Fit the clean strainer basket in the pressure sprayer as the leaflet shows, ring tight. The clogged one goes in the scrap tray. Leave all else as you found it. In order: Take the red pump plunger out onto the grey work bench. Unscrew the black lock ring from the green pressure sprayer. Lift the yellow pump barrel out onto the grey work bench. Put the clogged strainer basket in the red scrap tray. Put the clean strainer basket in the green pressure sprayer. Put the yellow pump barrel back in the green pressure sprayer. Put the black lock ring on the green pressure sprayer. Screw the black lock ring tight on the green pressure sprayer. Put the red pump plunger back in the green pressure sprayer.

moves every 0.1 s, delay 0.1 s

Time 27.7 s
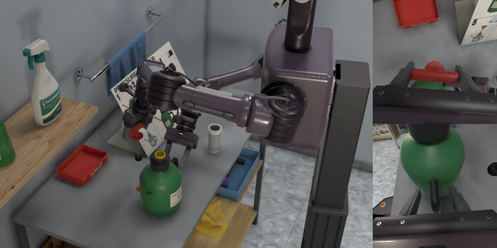C537 R491834636468567433410500543056e583774705 L458809644479595521572500570079e491711565

L493546499501507501500e501531512
L497537498e502527510
L499527497500502500500
L501518498
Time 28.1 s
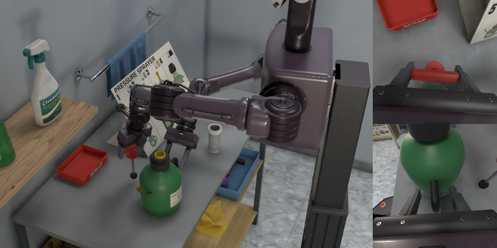C537 R491834636468567433410500543056e583774705 L455827645481595524577500564079e492722569

L502511498
L502504498
hold
hold
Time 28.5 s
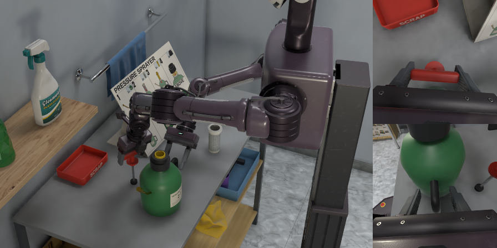C537 R491834636468567433410500543056e583774705 L455832644481595524578500563079e492724569

R501499499500500500460 L501500499500500500525
R501499499500500500460
R501499499500500500460
R500499499500500500460
R500499499500500501463
